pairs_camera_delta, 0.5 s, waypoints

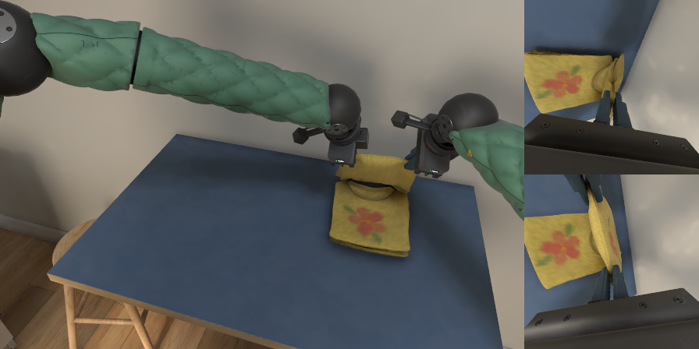R 320 -26 828, -7 30 95, 21 -93 31, 7. L 199 -40 861, 34 36 87, 21 -93 30, 7. Camera 669, 0 -79 -61

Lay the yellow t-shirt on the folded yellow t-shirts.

R: position x=-21 y=+109 z=-24 rotation rx=+4.9 ry=+0.7 rz=-0.8 grip=-2 | L: position x=-21 y=+104 z=-24 rotation rx=+4.6 ry=+0.6 rz=-1.1 grip=-2
